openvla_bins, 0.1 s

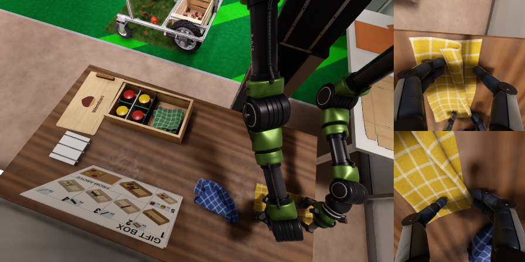R 278 322 752, -8 43 90, -48 78 -41, 47, tips 0 -33 145, 12 29 147, -12 33 147. L 449 353 749, -8 43 90, -34 84 -43, 54, tips 0 34 146, 12 -37 147, -12 -38 146. Base. Camera 813, 7 -41 -91

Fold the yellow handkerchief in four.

128 128 128 128 128 128 57 128 135 126 128 124 126 128 123 127 128 128 128 128 128 128 110 128 128 128 128 128 128 128 131 129 128 128 128
